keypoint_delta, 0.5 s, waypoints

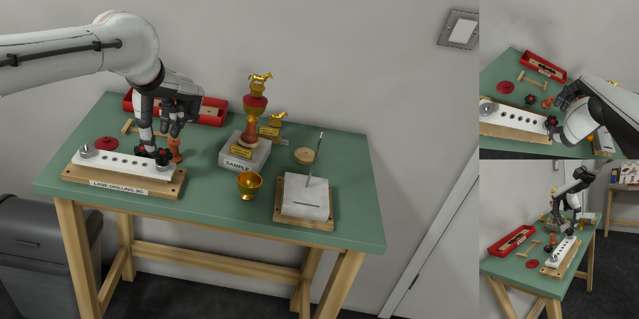R -106 524 713, 0 100 0, 39 0 92, 50, tips 21 29 177, 34 101 178, 9 101 178, -14 58 87, -31 56 78. Camera 1513, 7 62 78, 99 -11 0

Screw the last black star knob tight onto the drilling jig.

R475507539538500499457500498t500502500i500500500m500500500r500500505l500500505
